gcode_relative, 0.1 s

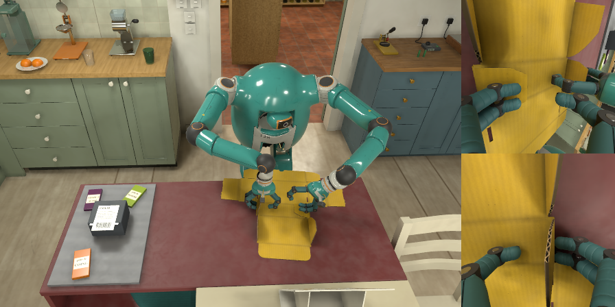R 540 -101 2, 1 0 -100, -14 -99 0, 44, tips 0 -32 130, 12 29 130, -12 29 130. L 557 23 37, -9 -70 -71, -10 -70 71, 45, tips 0 32 130, 12 -30 131, -12 -31 131. Base. Camera 1515 -277 1113, -76 4 -64, 5 100 0

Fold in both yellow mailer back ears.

T1 G91 G1 X-7.3 Y-3.1 Z9.4 A2.0 B-0.2 C-0.1 S49.1
T1 M100 (index) 0.0 0.7 1.4
T2 G91 G1 X-1.2 Y13.2 Z14.9 A1.6 B0.3 C0.0 S45.0
